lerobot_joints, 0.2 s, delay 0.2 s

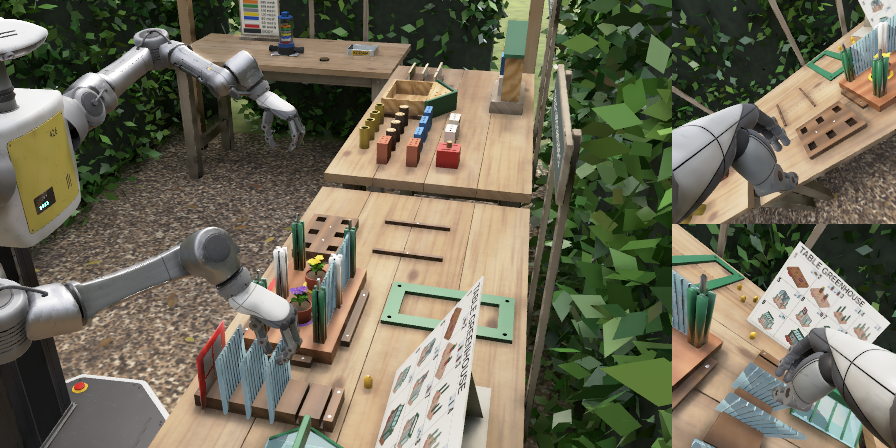R joints 56 63 -59 107 46 -71 67, 714 -305 138, 0 0 -100, 99 -12 0, 14, tips 16 35 134, 25 66 135, 6 65 136, -11 67 131. L joints 29 99 -29 127 72 -54 45, 560 440 240, 1 -1 -100, -100 9 -1, 42, tips 14 -22 134, 25 -80 135, 6 -80 135, -11 -80 132. Torso joints 673. Base. Camera 976 -1226 926, -14 86 -48, 99 15 -1
{"right_j1.pos": 56.2, "right_j2.pos": 63.0, "right_j3.pos": -58.7, "right_j4.pos": 106.8, "right_j5.pos": 46.3, "right_j6.pos": -70.5, "right_j7.pos": 66.6, "right_grip.pos": 13, "right_thumb_x.pos": 16.1, "right_thumb_y.pos": 35.4, "right_thumb_z.pos": 133.8, "right_index_x.pos": 24.7, "right_index_y.pos": 65.7, "right_index_z.pos": 135.4, "right_middle_x.pos": 6.1, "right_middle_y.pos": 65.3, "right_middle_z.pos": 135.6, "right_ring_x.pos": -10.9, "right_ring_y.pos": 66.7, "right_ring_z.pos": 130.9, "left_j1.pos": 28.8, "left_j2.pos": 99.3, "left_j3.pos": -28.6, "left_j4.pos": 126.9, "left_j5.pos": 72.4, "left_j6.pos": -53.8, "left_j7.pos": 44.8, "left_grip.pos": 40, "left_thumb_x.pos": 13.8, "left_thumb_y.pos": -21.5, "left_thumb_z.pos": 133.9, "left_index_x.pos": 24.5, "left_index_y.pos": -79.8, "left_index_z.pos": 135.2, "left_middle_x.pos": 6.1, "left_middle_y.pos": -79.6, "left_middle_z.pos": 135.5, "left_ring_x.pos": -11.1, "left_ring_y.pos": -80.1, "left_ring_z.pos": 131.8, "t1.pos": 673.4, "forward.pos": 0.0, "left.pos": 0.0, "turn_left.pos": 0.0}

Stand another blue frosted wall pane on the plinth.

{"right_j1.pos": 54.6, "right_j2.pos": 62.2, "right_j3.pos": -59.1, "right_j4.pos": 106.1, "right_j5.pos": 44.3, "right_j6.pos": -69.2, "right_j7.pos": 67.1, "right_grip.pos": 0, "right_thumb_x.pos": 17.3, "right_thumb_y.pos": 43.2, "right_thumb_z.pos": 134.7, "right_index_x.pos": 24.7, "right_index_y.pos": 57.1, "right_index_z.pos": 135.5, "right_middle_x.pos": 6.1, "right_middle_y.pos": 55.0, "right_middle_z.pos": 135.7, "right_ring_x.pos": -10.9, "right_ring_y.pos": 59.8, "right_ring_z.pos": 131.0, "left_j1.pos": 28.8, "left_j2.pos": 99.3, "left_j3.pos": -28.6, "left_j4.pos": 126.9, "left_j5.pos": 72.4, "left_j6.pos": -53.8, "left_j7.pos": 44.8, "left_grip.pos": 41, "left_thumb_x.pos": 13.7, "left_thumb_y.pos": -21.6, "left_thumb_z.pos": 133.8, "left_index_x.pos": 24.5, "left_index_y.pos": -79.9, "left_index_z.pos": 135.2, "left_middle_x.pos": 6.1, "left_middle_y.pos": -79.5, "left_middle_z.pos": 135.5, "left_ring_x.pos": -11.0, "left_ring_y.pos": -80.2, "left_ring_z.pos": 131.7, "t1.pos": 673.5, "forward.pos": -0.1, "left.pos": 0.0, "turn_left.pos": 0.0}
